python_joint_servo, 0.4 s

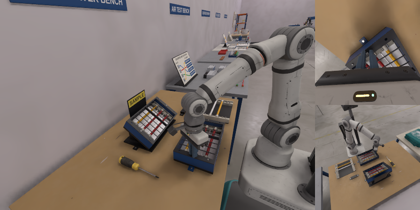R joints -48 9 112 0 60 168, 347 326 72, -2 -1 -100, 87 -50 -1, 9. Torso joints 345. Base. Camera 186 752 532, 53 -71 -46, -82 -56 -8
arm.servo_j([-0.845, 0.160, 1.953, 0.006, 1.045, 2.935])
arm.gripper.move(0.009)
torso.move(0.345)
base.move(0.000, 0.000, 0.000)

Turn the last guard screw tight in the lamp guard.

arm.servo_j([-0.844, 0.158, 1.951, 0.005, 1.049, 2.935])
arm.gripper.move(0.023)
